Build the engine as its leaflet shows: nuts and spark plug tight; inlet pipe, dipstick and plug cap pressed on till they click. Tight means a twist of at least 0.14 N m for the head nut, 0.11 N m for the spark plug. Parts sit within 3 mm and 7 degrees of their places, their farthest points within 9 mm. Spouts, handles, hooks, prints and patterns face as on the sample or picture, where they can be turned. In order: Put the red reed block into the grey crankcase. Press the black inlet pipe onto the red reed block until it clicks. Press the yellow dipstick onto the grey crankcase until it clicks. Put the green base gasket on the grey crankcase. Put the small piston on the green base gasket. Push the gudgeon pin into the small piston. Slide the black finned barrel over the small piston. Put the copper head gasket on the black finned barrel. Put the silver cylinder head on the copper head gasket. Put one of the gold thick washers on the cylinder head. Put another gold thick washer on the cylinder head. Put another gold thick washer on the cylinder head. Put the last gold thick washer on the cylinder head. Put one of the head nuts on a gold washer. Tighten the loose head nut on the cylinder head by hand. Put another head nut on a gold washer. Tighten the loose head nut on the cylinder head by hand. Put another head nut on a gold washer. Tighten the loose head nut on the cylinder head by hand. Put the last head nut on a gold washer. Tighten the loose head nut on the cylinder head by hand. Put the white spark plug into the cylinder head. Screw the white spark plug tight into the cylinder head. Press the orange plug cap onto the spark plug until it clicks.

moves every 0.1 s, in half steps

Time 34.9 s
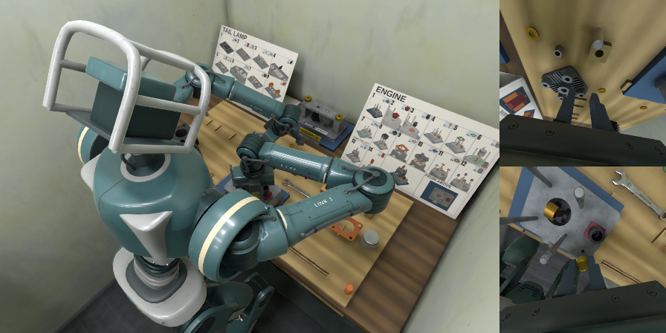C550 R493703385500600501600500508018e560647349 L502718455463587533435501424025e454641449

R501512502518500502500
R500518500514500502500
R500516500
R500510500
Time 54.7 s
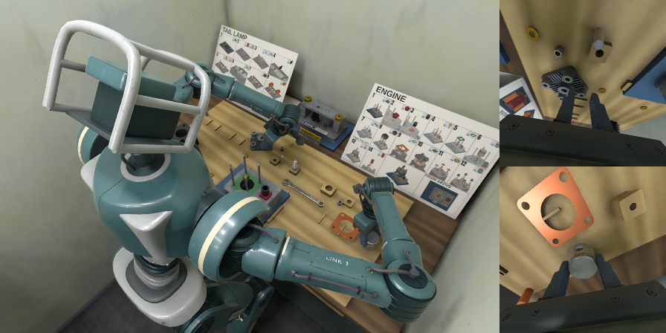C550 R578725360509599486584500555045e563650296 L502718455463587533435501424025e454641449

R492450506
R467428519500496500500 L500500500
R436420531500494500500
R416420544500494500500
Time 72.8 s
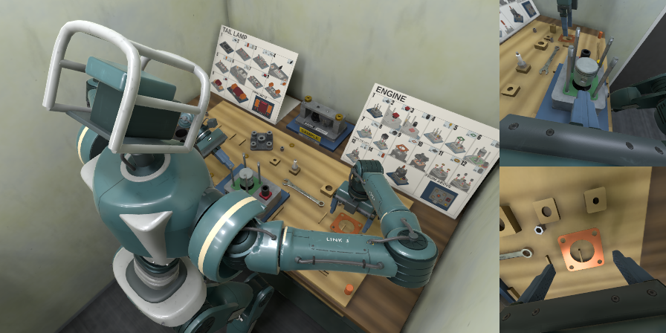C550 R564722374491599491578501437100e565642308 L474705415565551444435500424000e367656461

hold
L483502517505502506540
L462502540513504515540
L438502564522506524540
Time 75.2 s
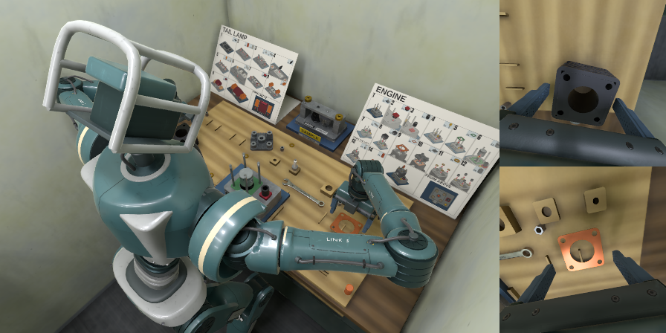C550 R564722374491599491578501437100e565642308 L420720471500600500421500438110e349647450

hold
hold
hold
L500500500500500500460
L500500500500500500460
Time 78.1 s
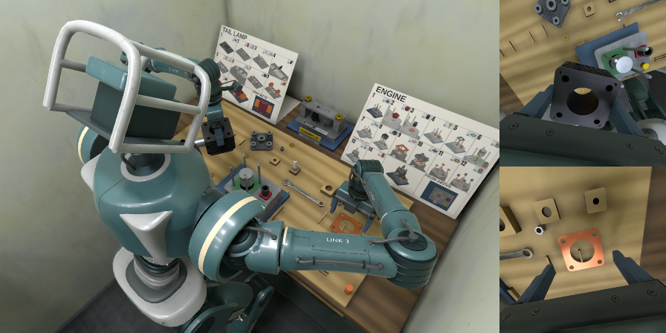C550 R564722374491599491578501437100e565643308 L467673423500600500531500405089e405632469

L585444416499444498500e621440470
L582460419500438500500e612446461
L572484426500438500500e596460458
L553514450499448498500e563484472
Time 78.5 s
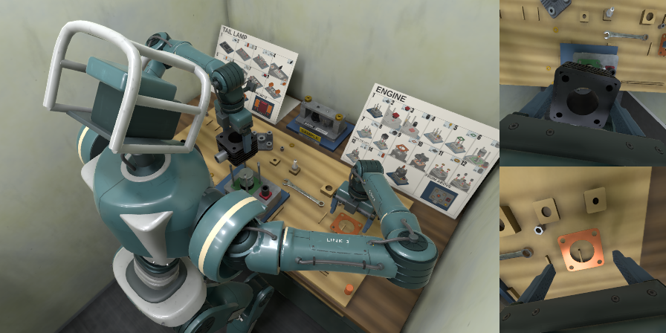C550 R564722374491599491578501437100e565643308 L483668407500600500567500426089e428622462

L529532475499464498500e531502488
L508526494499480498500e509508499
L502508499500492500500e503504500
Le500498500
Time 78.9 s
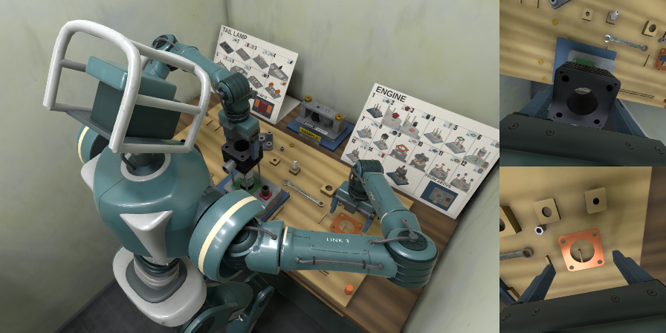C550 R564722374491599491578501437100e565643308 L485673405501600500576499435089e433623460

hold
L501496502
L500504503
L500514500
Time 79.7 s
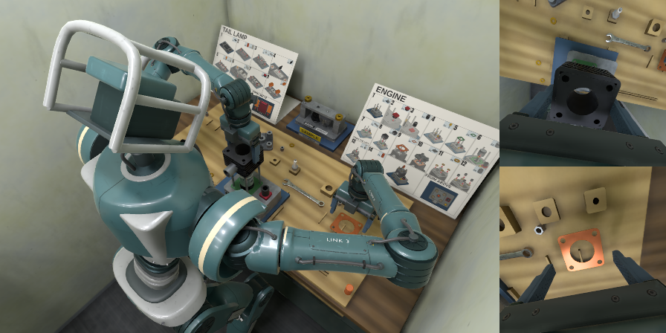C550 R564722374491599491578501437100e565643308 L486678406501600500576499435089e433625461

L499494498
L499492498502500499500
hold
L500494500
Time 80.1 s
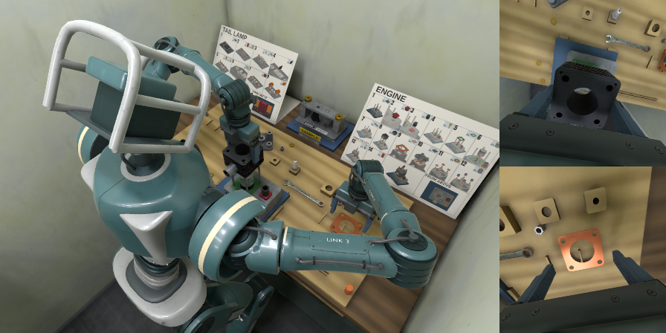C550 R564722374491599491578501437100e565643308 L486677405501600500576499435089e433625461

L500500500
L500520500
L500542500
L500550500
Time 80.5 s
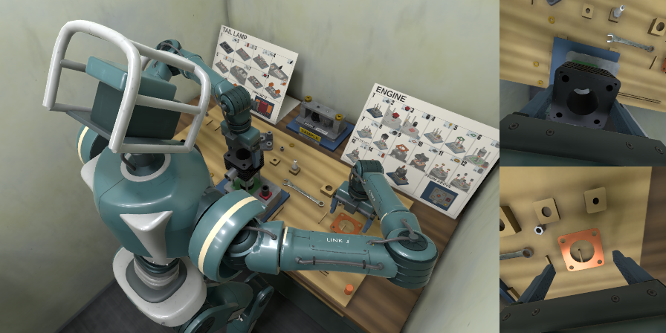C550 R564722374491599491578501437100e565643308 L486684406501600500576499435089e434627461

L500546500
L500548500
L500554500
L500558500
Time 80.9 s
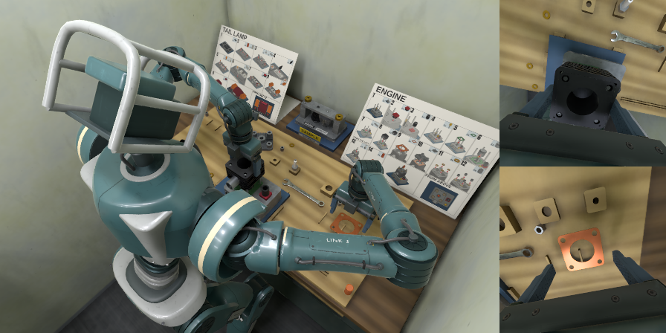C550 R564722374491599491578501437100e565643308 L486694405501600500576499435089e435633462

L500560500
L498548501
L498530501
L500516500
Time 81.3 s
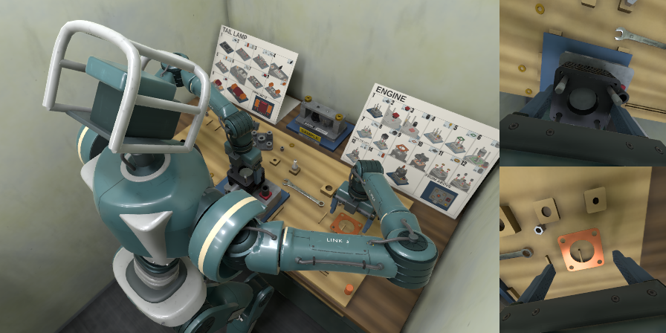C550 R564722374491599491578501437100e565643308 L486703405501600500576499435089e435639462

hold
hold
hold
R500520500 L498508501500500500520
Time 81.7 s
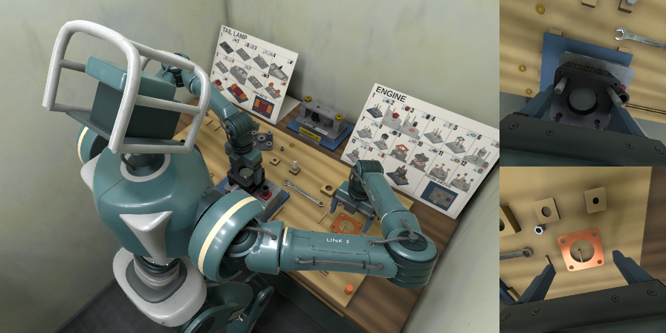C550 R564722374491599491578501437100e565643308 L486703405501600500576500435089e436639462

R501538502
R501546502502500499500
R501540502 L500498500
R500524500 L500484500e499482498
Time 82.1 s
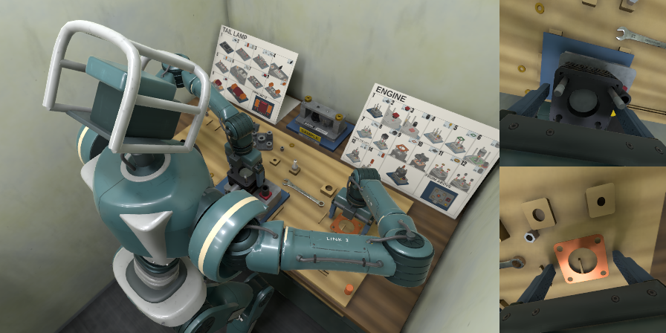C550 R564731374492599492578501437100e566646310 L485704405501600500576500435109e436639462

Re501498504 L500470500e497476500
L500464500
L500462500
R499502498 L500456500500496500500
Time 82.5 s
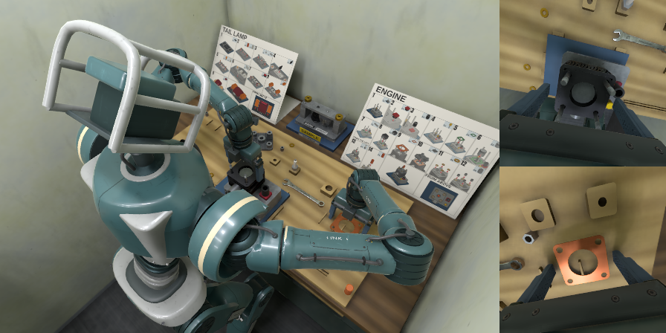C550 R564731374492599492578501437100e566646310 L485696406501600500576500435109e435635462

L502444506498488501500
L507434530498476501500
L512436561500468500500
L516478587500466500500
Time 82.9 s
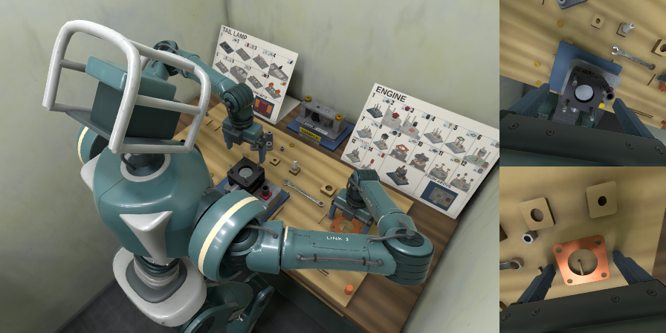C550 R564732374492599492578501437100e566646310 L487684414501600500586499449109e431629463

L519528602500468500500
L521560605500474500500
L521566605500476500500
L520570604500476500500
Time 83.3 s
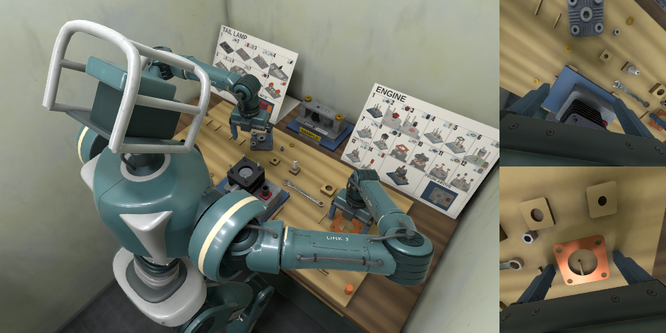C550 R564732374492599492578501437100e566646310 L492695436500600500594500467109e423635466

L519570602500476500500
L520570604502476499500
L521570601502476499500
L519570592500476500500
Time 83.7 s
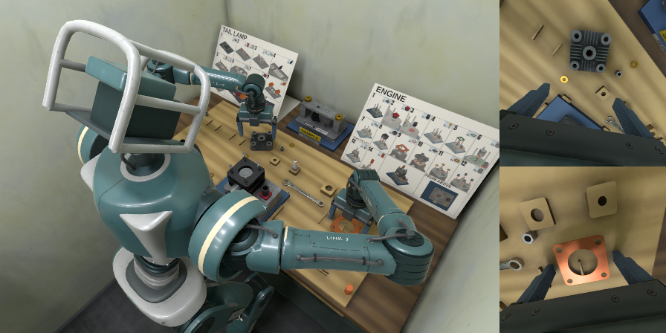C550 R564731374492599492578501437100e566646310 L496710457500600500599500484109e421643467

L517568582500478500500
L513562559502484499500
L508550536502490499500
L505528514
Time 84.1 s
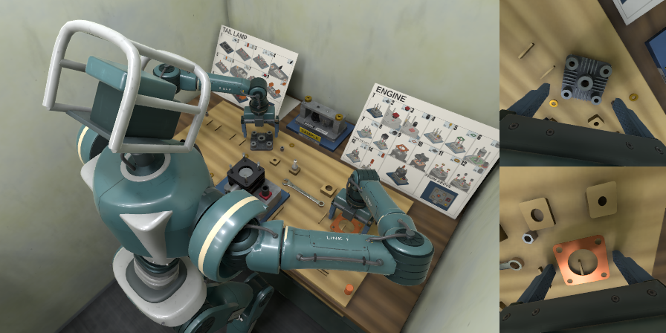C550 R564731374492599492578501437100e566646310 L498722468500600500600500495109e424650466

L502508503502498499500
L502500499
hold
R500500500500500500496
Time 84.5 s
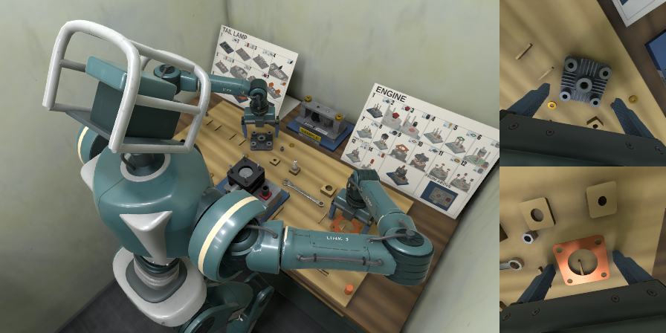C550 R564732374492599492578501437100e566646310 L498722468501600500600499495109e424651466

hold
R500500500500500500496
R500500500500500500496
R500500500500500500496
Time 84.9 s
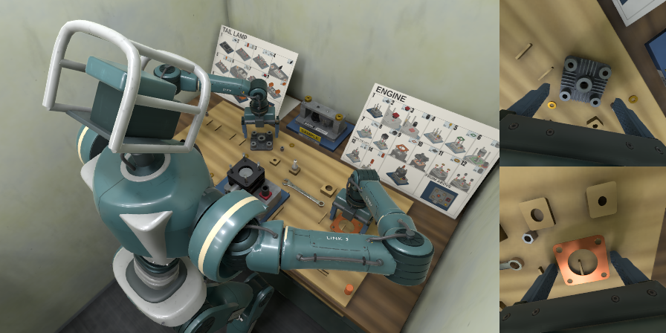C550 R564731374492599492578501437090e566646310 L498722468501600500600499495109e424651466

R500500500500500500496
R500500500500500500496
R500500500500500500496
R500500500500500500496
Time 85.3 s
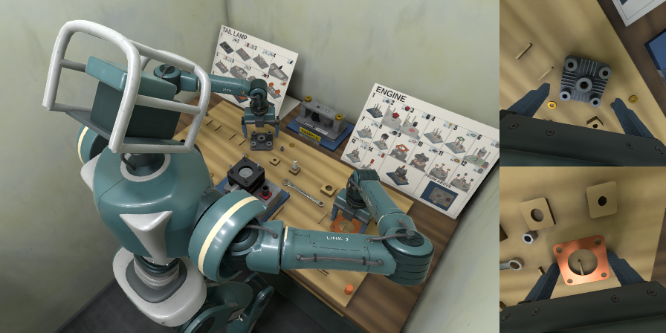C550 R564731374492599492578501437082e566646310 L498722468501600500600499495109e424651466

R500500500500500500496
R500500500500500500496
hold
R500500500500500500496
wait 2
R500476500
R498446501
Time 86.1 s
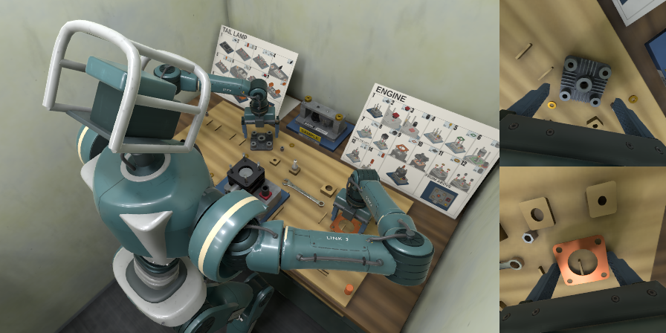C550 R564730374492599492578501437081e566645310 L498722468501600500600499495109e424651466

R490412507502502499500
R477394512503502498500
R454392521
R431404527502500499500e499462513
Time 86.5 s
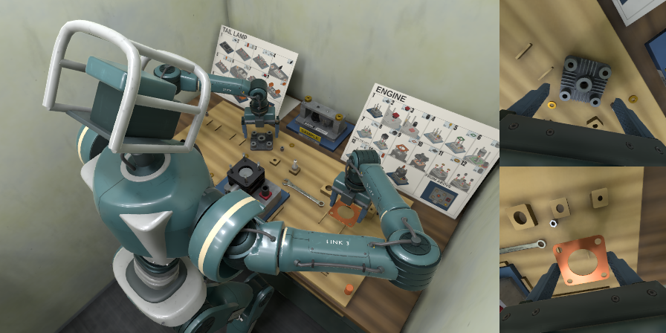C550 R559710376493600494577501437081e565639306 L498722468501600500600499495109e424651466

R411422537503500498500e502462533 Le504492502
R399440541e501464549
R393450543502500499500
R389454545502500499500
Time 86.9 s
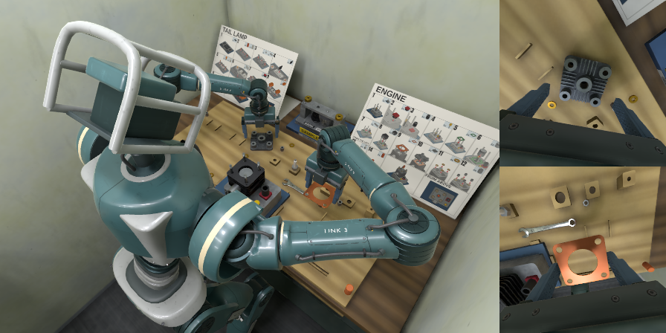C550 R539696384495600496577501437081e565631316 L498722468500600500600500495109e424650466

R389454545503500498500
R389454545504500499500
R389454545504502499500
R389454545e464452597
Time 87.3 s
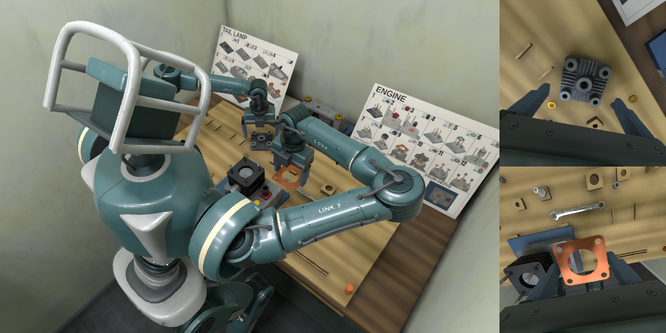C550 R516687393497600498577501436081e562625334 L498722468500600500600500495109e424650466

R389454545503500498500
R389458545503500498500
R394478541503500498500
R406498538503502498500
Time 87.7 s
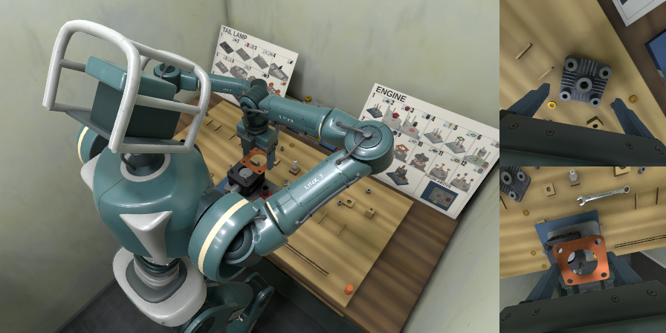C550 R493679402499600499577500436081e551615354 L498722468500600500600500495109e424649466

R437524526
R468538513503500500500
R491530504
R500512500
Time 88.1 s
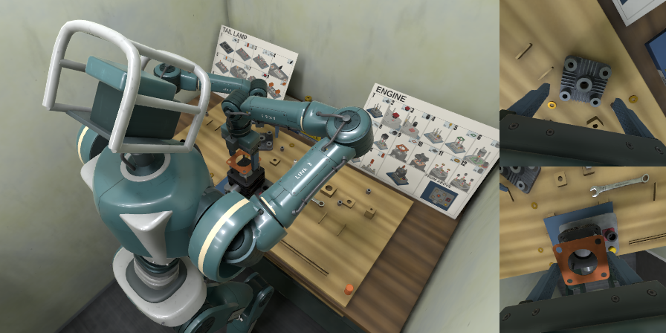C550 R484685405499600501577501436081e546617363 L498722468500600500600500495109e424649466

hold
hold
R501510502502500499500
R501520502
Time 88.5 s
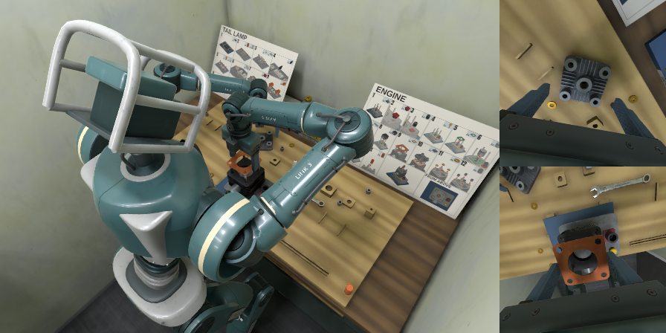C550 R484686405500600501577501436081e546617363 L498722468501600500600499495109e424649466

R500524500502500499500
R500520500
hold
hold
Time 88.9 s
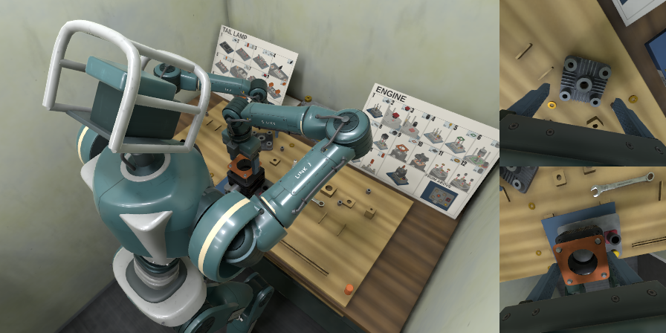C550 R484689405500600502577501436081e546619364 L498722468501600500600499495109e424649466

hold
R500520500
R500538500
R500540500
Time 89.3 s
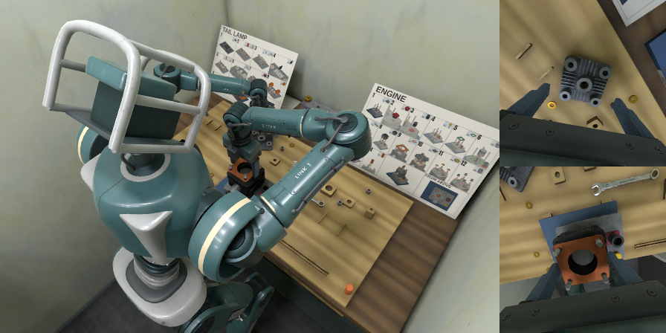C550 R484694406500600502577501436081e546621365 L498722468501600500600499495109e424649466

R500528500
R500516500
hold
hold
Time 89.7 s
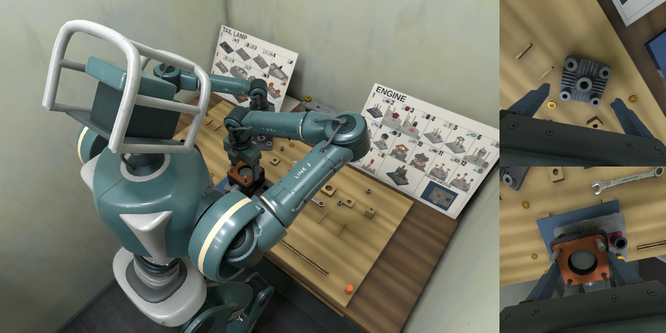C550 R484697406500600502577501436081e546623366 L498722468501600500600499495109e424649466

R500500500500500500511 L502516499
L502532499
L500540497
R500498500 L500536500
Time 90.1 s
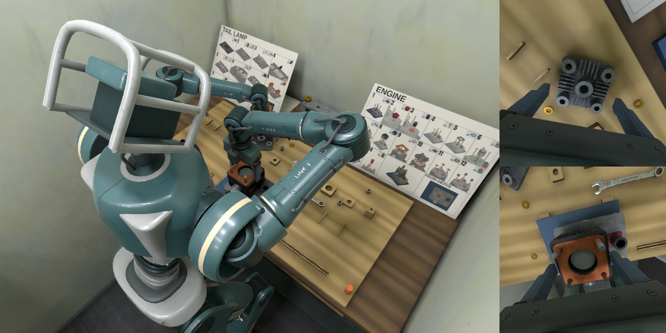C550 R484697406500600502577501436092e546623366 L498728467500600500600500495109e425652466

R500490500 L500534500
R502478499 L500530500
R506460498 L500520500
R518446494
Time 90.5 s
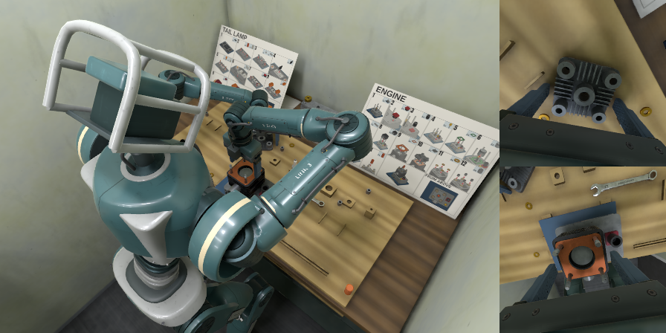C550 R485691405500600502577501436092e546620365 L498733468501600500600499495109e426655465

R552440487
R589446476e547480412
R614466467
R625484465498500501500
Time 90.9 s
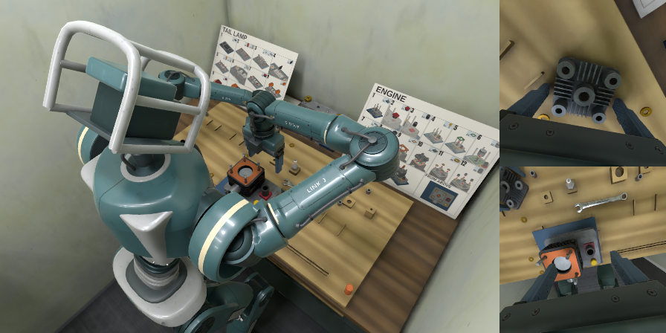C550 R504682400500600502577501436092e555617349 L498733468501600500600499495109e426655465

R628494465
R628500465
R628502465499498498500
R625506464
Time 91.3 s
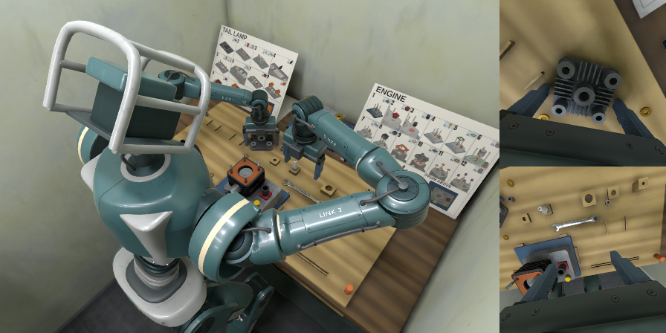C550 R530682393499600502577502436092e563623327 L498733468501600500600499495109e426655465

R613522468e510524431
R595538474
R563550484499500498500
R533550491
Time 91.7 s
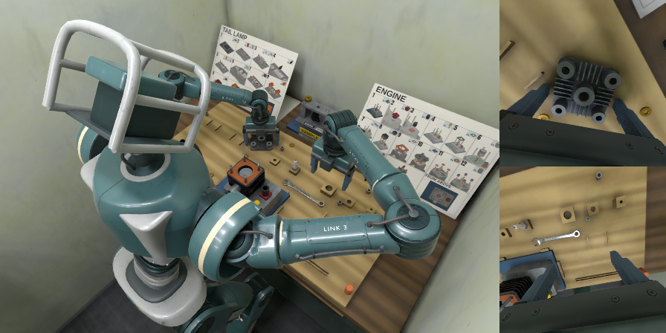C550 R547690388500600501577501436092e565629315 L498733468501600500600499495109e426655465

R510534497
hold
hold
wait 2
L500500500500500500460
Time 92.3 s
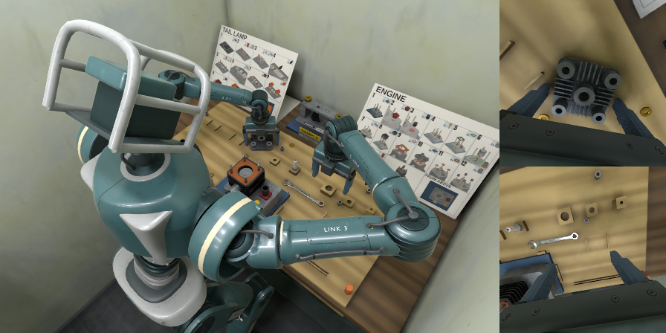C550 R548692388500600501577501436092e565631315 L498733468501600500600499495109e426655465

L500500500500500500460
L500500500500500500460
L500500500500500500460
L500500500500500500460
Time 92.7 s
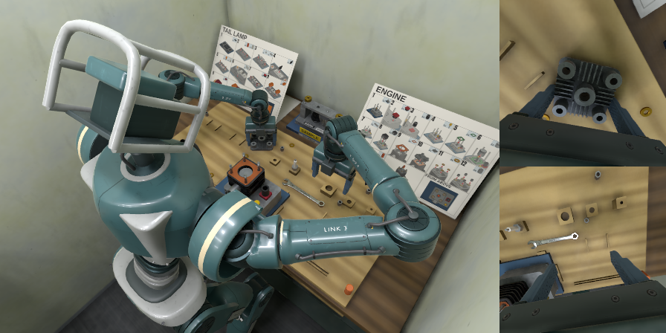C550 R548692388500600501577501436092e565631315 L498733468500600500600500495090e426655465

L500500500500500500490
L500500500500500500490
L500500500500500500490
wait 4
L500474500500502500500
L500444500500506500500
L503406500500512500500
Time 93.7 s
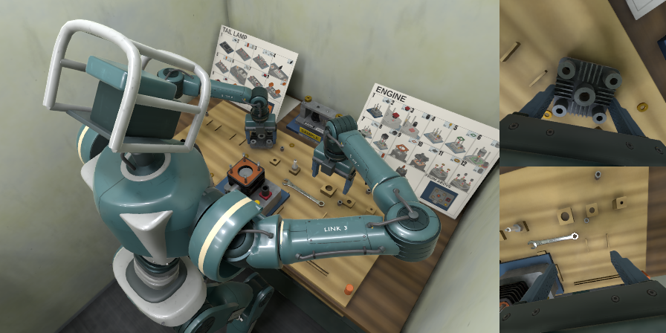C550 R548692388500600501577501436092e565631315 L498728468500600500600500493090e425653466

L500382497500518500500
L498368494500522500500
L497370485500524500500
L491384460500526500500
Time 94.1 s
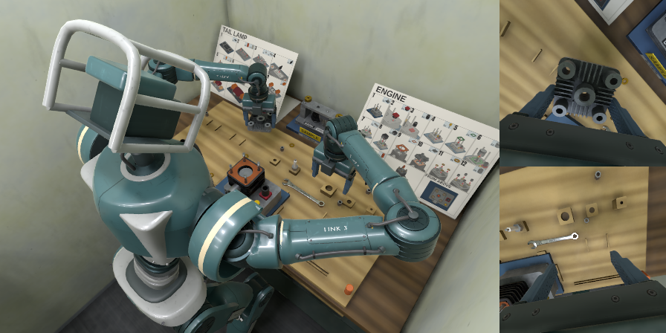C550 R548692388500600501577501436092e565631315 L498703466500600500598500479090e422641467

L487398433500528500500
L478424405500526500500
L474452388500524500500
L471472378500524500500e504474495
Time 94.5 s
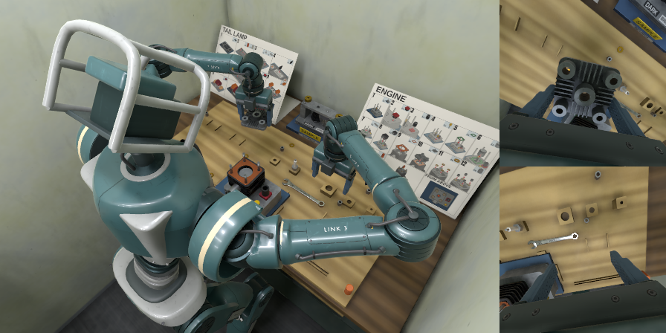C550 R548692388500600501577501436092e565631315 L494687449501600501592499461090e420633467

L473478374498522501500e514474492
L473482374498522501500
L473482374500522500500
L473486377500524500500
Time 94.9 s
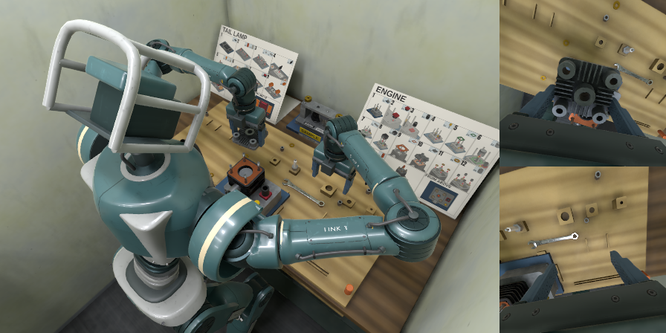C550 R548692388500600501577501436092e565631315 L488683423501600500585500447090e425628465

L474494385500526500500
L481508412498520501500
L488520442497512500500
L495516472
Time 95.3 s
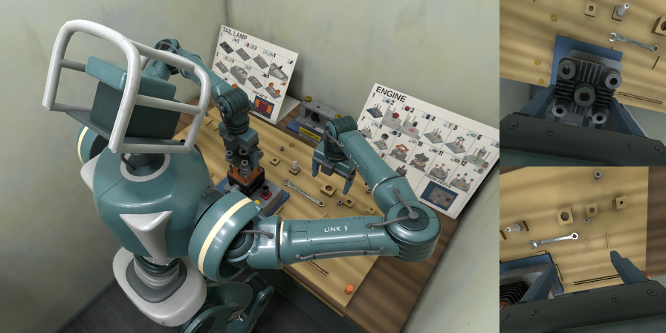C550 R548692388500600501577501436092e565631315 L484684404501600500576499435090e433627461

L499506491
hold
hold
L500510500
L500520500
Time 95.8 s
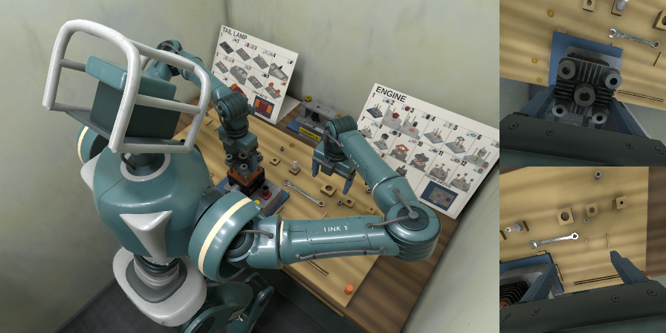C550 R548692388500600501577501436092e565631315 L483686403501600499576499435090e434628461

L500522500
L500518500
hold
L500502500
